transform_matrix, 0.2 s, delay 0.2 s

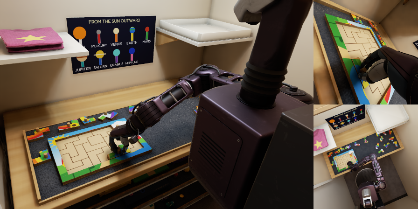R 396 144 38, 2 0 -100, 79 61 1, 15, tips 12 25 105, 20 52 105, 5 53 105, -8 35 53, -18 34 48. Base. Camera -182 341 572, 75 -43 -49, -46 -88 7
matrix: -0.615 0.788 0.022 0.396 0.789 0.615 -0.004 0.144 -0.017 0.014 -1.000 0.038; gripper: 0.015; thumb: 0.012 0.025 0.105; index: 0.020 0.052 0.105; middle: 0.005 0.053 0.105; ring: -0.008 0.035 0.053; little: -0.018 0.034 0.048
base: 0.000 0.000 0.000

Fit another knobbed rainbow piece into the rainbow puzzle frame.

matrix: -0.615 0.788 0.022 0.402 0.788 0.615 -0.004 0.140 -0.017 0.015 -1.000 0.070; thumb: 0.013 0.025 0.105; index: 0.020 0.053 0.105; ring: -0.008 0.035 0.054; little: -0.018 0.033 0.049
